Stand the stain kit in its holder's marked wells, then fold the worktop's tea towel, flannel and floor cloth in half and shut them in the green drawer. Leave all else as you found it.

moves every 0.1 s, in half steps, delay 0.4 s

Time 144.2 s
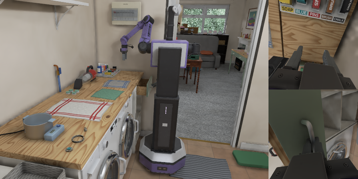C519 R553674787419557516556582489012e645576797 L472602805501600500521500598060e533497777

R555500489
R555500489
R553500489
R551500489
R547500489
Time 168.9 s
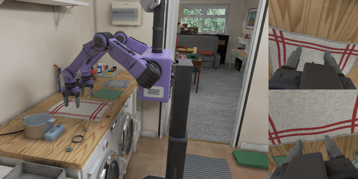C519 R411637602501600500402501518066e474527599 L401632543500600500402500518066e459525511

hold
hold
R500500500
hold
hold
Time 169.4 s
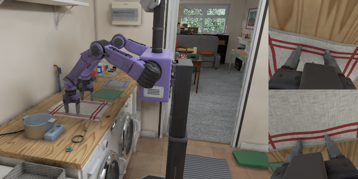C519 R410642602501600500402501518066e472530599 L400642544500600500402500518066e455532512

R500502500 L500502500
R500508500 L500508500
R500512500 L500512500
R500516500 L500516500
R500516500 L500516500
R502516500 L500514500
R502514500 L500512500
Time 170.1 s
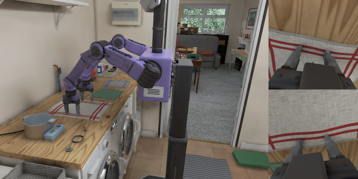C519 R410643602501600500402500518066e472531599 L400643544500600500402500518066e455533512

R502512500
R500510500 L500508500
R502508500
hold
hold
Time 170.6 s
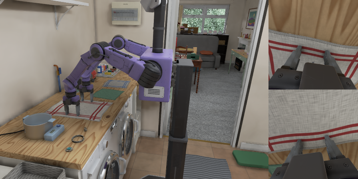C519 R410644602500600500402500518066e471532599 L400644544500600500402500518066e455535513

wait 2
R500506500498500500495 L500506500500500500495
hold
R500506500500500500495
R500508500500500500495 L500506500500500500495
R500506500500500500495
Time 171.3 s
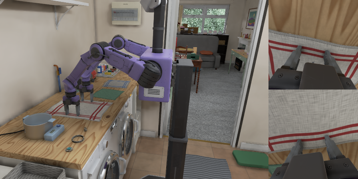C519 R410644602500600500402500518064e471532599 L400644544500600500402500518066e455535513

R500506500500500500495 L498508500500500500495
R498508500500500500495
R498508500500500500495 L498506500500500502495
R498506500500500500495
R498506500500500500495 L498508502500500500495
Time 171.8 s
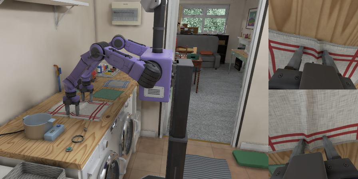C519 R411644602500600500402500517051e471532599 L400644544500600500402500518052e455535513

R498508500500500500495
R498508500500500500495 L498506502500500500495
R498506500500500500495
R498508500498500500495 L498506500500500500495
R498508500498500500495 L498508500
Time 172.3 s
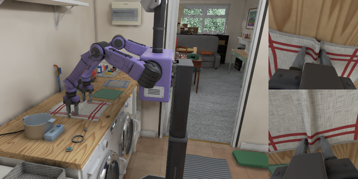C519 R411644602500600500402500517040e471532599 L400644544500600500402500518042e455535513

R498506500500502500495 L498508500500500500495
R498506500500502500495 L498506500
R498508500500500500495 L498506500500500500495
R498508500500500500495
R500508500500500500495 L498508500500500500495
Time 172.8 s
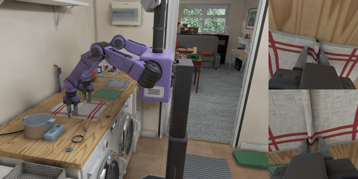C519 R411644602500600500402500518028e471532599 L400644544500600500402500518028e455535513

R500506500500500500495
R498506500500500500495 L498508500500500500495
R498508500500500500495 L498506500
R498508500500500500496 L498506500500500500496
R498508500500500500497
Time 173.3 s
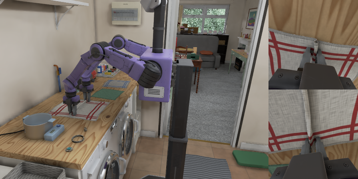C519 R411644602500600500402500518013e471532599 L400644544500600500402500518014e455535513

R498508500500500498497 L498508500500500500497
hold
R498506500498500500497 L498508500500500500497
hold
R498508500 L498510500
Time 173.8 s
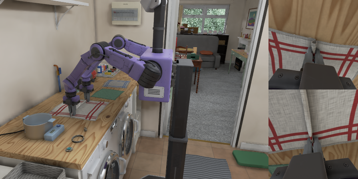C519 R411644602500600500402500518003e471532599 L400644544500600500402500518006e455534513

R498508500500500498504 L498508500
hold
L498508500498500500504
R498508500500500500500
hold
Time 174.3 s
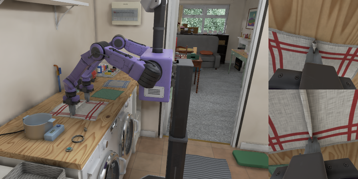C519 R411644602500600500402500518003e471532599 L400644544500600501402499518003e455534513

L500506500
hold
L498508500
hold
R498506500 L498508500500500498500
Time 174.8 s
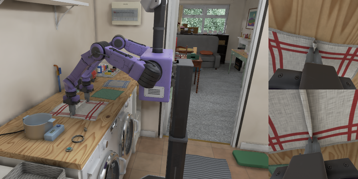C519 R411644602500600500402500518003e471532599 L400644544499600500402499518003e455534513

hold
hold
R498508500
hold
hold
L498506500
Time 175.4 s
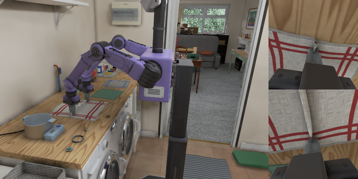C519 R411644602500600500402500518003e471532599 L400644544500600500402500518003e455534513

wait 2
R498498500 L498498500
R498486500 L498486500
R498472500 L498472500
R500456500 L500460500
R502446500 L502448500
R504442500 L502442500
R500442500 L502440500
R500442500 L500442500
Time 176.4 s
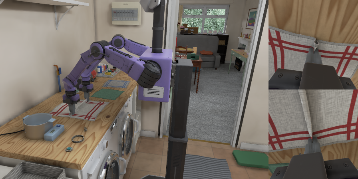C519 R410642602500600500402500518003e473529599 L400641544500600500402500518002e456531513

R500442500 L500442500
R500442500 L500442500
R500440500 L502440500
R500440500 L502442500
R500440500 L500440500
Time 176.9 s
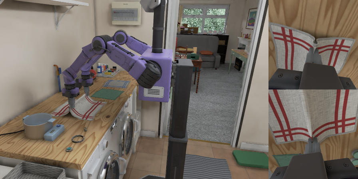C519 R410629602500600500402500518003e477521600 L400629544500600500402500517002e459524511

R500442500 L500442500
R500442500 L500442500
R502442500e520476494 L500442500
R500440500 L500440500
R500440500 L502440500
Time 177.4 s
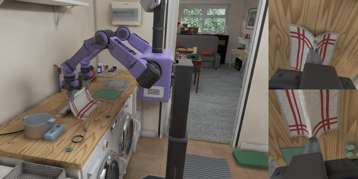C519 R410617602500600500402500518003e481515600 L400617544500600500402500518002e463517509

R500440500 L500440500
R500442500 L500442500
R500448500 L500448500
R500454500 L500454500
R500464500 L500464500
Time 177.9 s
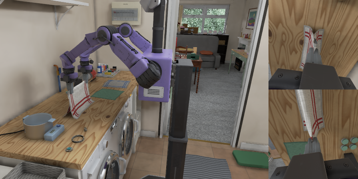C519 R410603602500600500402500518003e485510599 L400603544500600500402500518002e467512508

R502472500 L500472500e503492490
R500484500
hold
R500498500
hold
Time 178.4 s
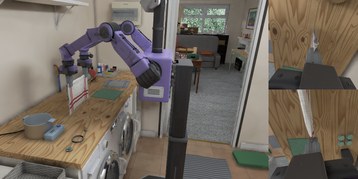C519 R410594602500600500402500518003e488507600 L400594544500600500402500518002e469509506

hold
hold
hold
hold
hold
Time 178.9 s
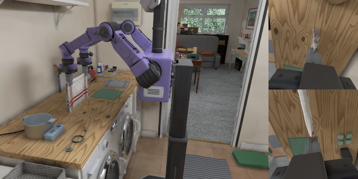C519 R410593602500600500402500518003e488506600 L400593545500600500402500518002e469509506

hold
hold
hold
hold
hold
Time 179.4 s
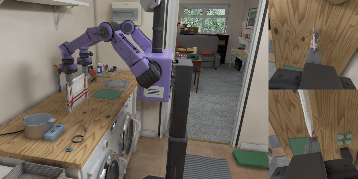C519 R410593602500600500402500518003e488506600 L400593544500600500402500518002e469509506

hold
hold
hold
hold
R505500489 L505498489
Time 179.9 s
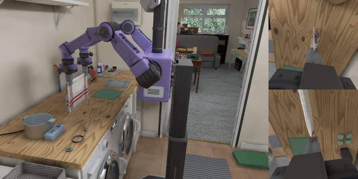C519 R410593602500600500402500518003e488506600 L400593544500600500402500518002e469509506

R510498477 L510498477
R514498462 L514496462
R519496452 L519496452
R523496444e517488488 L523496444
R526496439e517486488 L524498439
R526496439e517486492 L526498437
R526498439e516488494 L526496437
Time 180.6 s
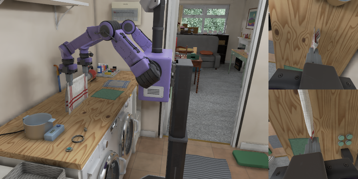C519 R412593597500600500402500518003e490505597 L402592540500600500402500518002e471506503

R526498437e514490499 L528496435
R528496435e512490501 L526496435500502500500
R528496435e512492495 L526496435
R526496435e509492493 L526496435
R526498437e508494495 L526496435
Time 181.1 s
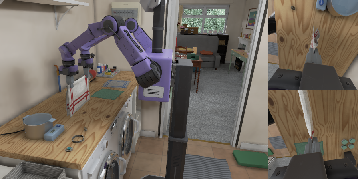C519 R417592584500600500402500518003e493503596 L407592527500600500402500518002e476500495

R526496437e506496499 L526498435
R526498437e504498502 L526498437
R526496437e500500502 L526498437
R525496443e498500502 L525496443
R521496450e500500498 L521496450
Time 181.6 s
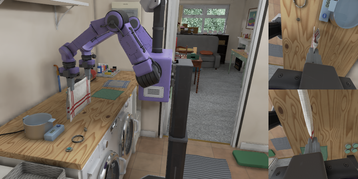C519 R423592571500600500402500518003e495501595 L412591513500600500402499519002e481495487

R516498460 L516496460
R511500471 L511498471
R506500483 L506500483
hold
hold
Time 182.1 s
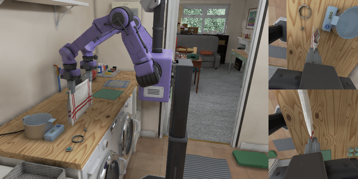C519 R427591560500600500402500518003e495501594 L417591502500600500402500519002e486493480

hold
hold
hold
hold
hold
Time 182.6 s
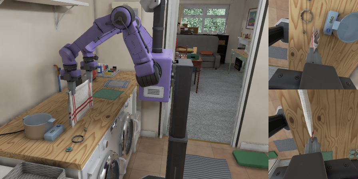C519 R428591557500600500402500518003e496501593 L418591499500600500402500518002e487492479

B500500497
B500500491
B500500484
B500500477
B500500471
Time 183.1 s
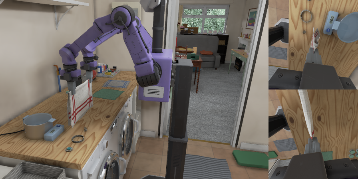C519 R428591557500600500402500518003e496501593 L418591499500600500402500519002e487492479

B500500464
L500498502 B500500458
R502500502 B500500453
B500500448
L500500502 B500500442
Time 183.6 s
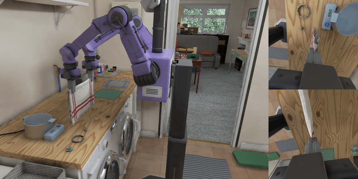C519 R430591566500600500403500525003e501501597 L415591509500600500403500526002e482492484

R500498502 B500500437
B500500433
R500498502500502500500 B500500429
R502500502 L502500502 B500500425
B500500422
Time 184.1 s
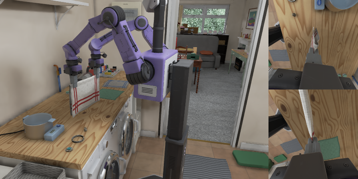C519 R437591587500600500410500543003e513501605 L411591534500600500410500544002e472492498

B500500419
L502498500500502500500 B500500417
B500500415
L500498500 B500500414
B500500413
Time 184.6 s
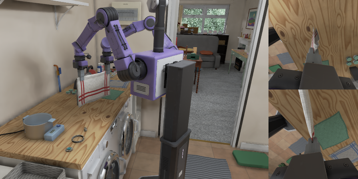C519 R457591618500600500428500569003e533501611 L416591575500600500427500569002e463492520

B500500413
B500500413
B500500414
B500500415
B500500417
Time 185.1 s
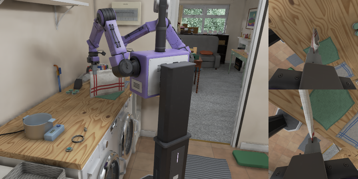C519 R482591639500600500450500587003e556501611 L431591610500600500451500587002e461492547

B500500420
B500500423
B500500426
B500500430
B500500434
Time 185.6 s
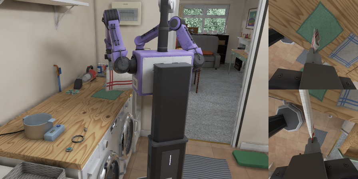C519 R517591654500600500480500598003e577501605 L459591642500600500480500598002e467492572

B500500439
B500500444
L498500498 B500500449
B500500454
B500500460
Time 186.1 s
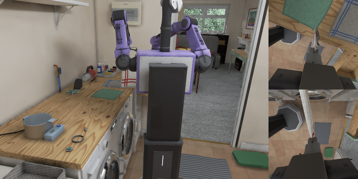C519 R547591657500600500506500600003e593501594 L489591661500600500506500600002e478492591

R498500500 B500500467
B500500473
B500500479
L498500500500498500500 B500500485
R498500500 L496500498 B500500493
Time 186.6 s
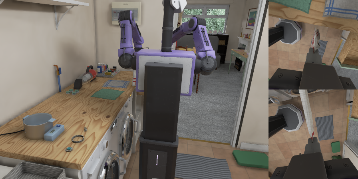C519 R569591655500600500524500597003e601501586 L512591669500600500525500597002e487492601

B502500498
B507500501
B514500501
R500502504500498500500 B522500501
R503502506 L503502508 B530500501
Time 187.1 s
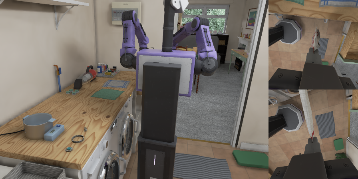C519 R574591654500600500529500596003e603501583 L518591670500600500528500596002e490492604

B537500501
B544500502
B550500502
B555500502
B560500502
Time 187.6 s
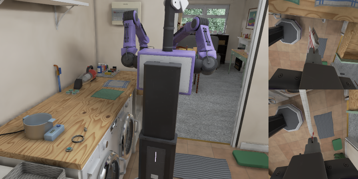C519 R576591664500600500527500596003e606501596 L520590680500600500528500596002e494492616

B564500502
B568500502
B571500502
B572500503
B573500503
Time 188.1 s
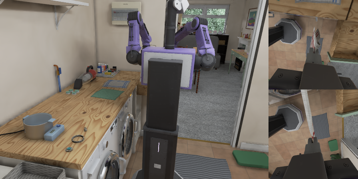C519 R584591692500600500527500596003e615501625 L527590708500600500527500596002e502492644

B573500503
B572500502
B571500502
B569500502
B565500503
